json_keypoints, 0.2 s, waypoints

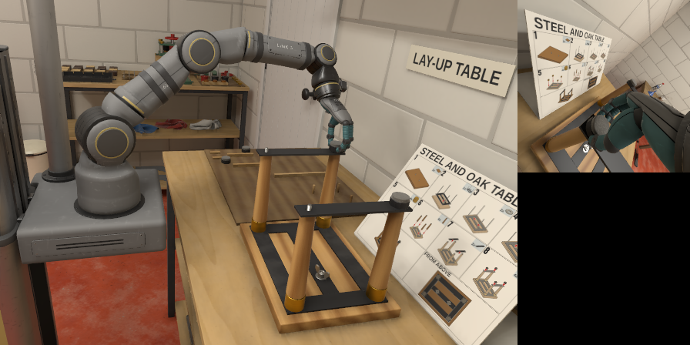R 594 -18 259, -1 1 -100, 16 -99 -1, 28, tips 11 18 104, 20 59 105, 5 58 105. Base. Camera 119 -835 571, 30 87 -40, 95 -29 9
{"arm": {"points": [594.3, -19.5, 378.9, 589.7, 5.3, 259.2, 597.5, -42.0, 258.7], "thumb": [11.1, 17.8, 104.2], "index": [20.0, 58.7, 105.0], "middle": [5.1, 57.9, 104.6]}, "base": [0.0, 0.0, 0.000]}

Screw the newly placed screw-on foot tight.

{"arm": {"points": [594.5, -16.5, 378.5, 594.4, 6.8, 258.6, 594.3, -39.7, 258.5], "thumb": [13.1, 17.8, 104.2], "index": [20.0, 60.7, 105.0], "middle": [5.1, 58.9, 104.6]}, "base": [0.2, -0.1, 0.000]}
